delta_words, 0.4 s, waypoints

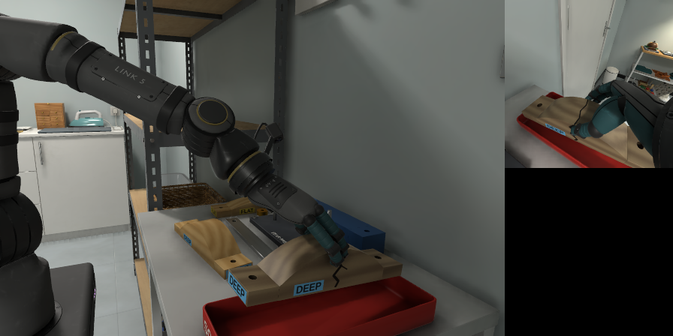R 93 185 404, 51 82 26, 46 0 -89, 50, tips 13 8 105, 19 70 105, 3 71 105. Base. Camera 1118, 0 20 98, 100 -1 0

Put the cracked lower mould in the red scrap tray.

R down 19 near 11 cw 4 close 15t505540488i499474494m500485497 B500500500
